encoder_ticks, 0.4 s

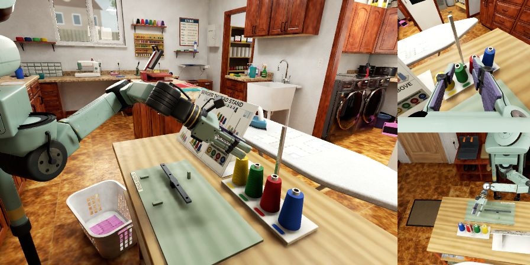R joints -46 106 69 129 119 73 -61, 735 -204 204, 79 -31 -53, -45 -88 -16, 38. Torso joints 618. Base. Camera 383 -638 448, 42 83 -36, 89 -45 2
1522,3249,2838,3512,3401,2873,1356,38,618,0,0,2048

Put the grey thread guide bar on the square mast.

1395,3186,2763,3555,3175,2809,1637,38,618,0,0,2048
